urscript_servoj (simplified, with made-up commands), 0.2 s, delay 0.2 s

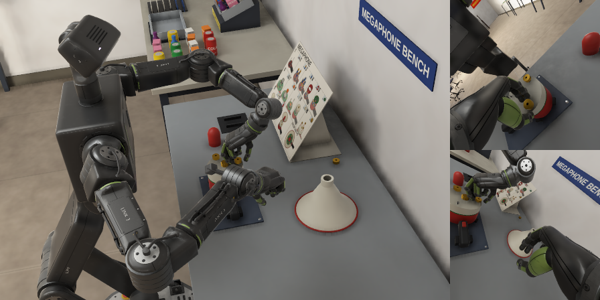R joints 59 75 -59 121 85 -46 -1, 448 -224 202, 14 15 -98, 70 68 21, 19, tips 15 30 124, 24 64 125, 6 64 125, -10 40 66, -21 39 59. L joints 89 13 -101 72 119 -104 -133, 422 70 123, 0 0 -100, 98 -22 0, 30, tips 15 -24 124, 24 -69 125, 4 -69 125, -10 -42 58, -22 -41 52. Torso joints 450. Base. Camera 226 -1281 1163, 9 80 -59, 98 -17 -8
right: servoj([1.0365, 1.3101, -1.0216, 2.1165, 1.4891, -0.8059, -0.0134])
right: rq_move(204)
right: set_thumb([0.015, 0.030, 0.124])
right: set_index([0.024, 0.064, 0.125])
right: set_middle([0.006, 0.064, 0.125])
right: set_ring([-0.010, 0.040, 0.066])
right: set_little([-0.021, 0.039, 0.059])
left: servoj([1.5477, 0.2250, -1.7683, 1.2558, 2.0787, -1.8214, -2.3170])
left: rq_move(176)
left: set_thumb([0.015, -0.024, 0.124])
left: set_index([0.024, -0.069, 0.125])
left: set_middle([0.004, -0.069, 0.125])
left: set_ring([-0.010, -0.042, 0.058])
left: set_little([-0.022, -0.041, 0.052])
set_torso([0.450])
set_base([0.000, 0.000, 0.0000])

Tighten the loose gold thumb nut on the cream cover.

right: servoj([1.0375, 1.3105, -1.0210, 2.1173, 1.4898, -0.8067, -0.0132])
right: rq_move(203)
right: set_thumb([0.015, 0.029, 0.124])
left: servoj([1.5282, 0.4674, -1.7272, 1.4193, 2.2141, -1.4260, -1.6778])
left: rq_move(174)
left: set_thumb([0.015, -0.023, 0.124])
left: set_index([0.023, -0.070, 0.125])
left: set_middle([0.006, -0.070, 0.125])
left: set_ring([-0.010, -0.041, 0.063])
left: set_little([-0.022, -0.039, 0.058])
set_base([0.000, 0.000, 0.0002])
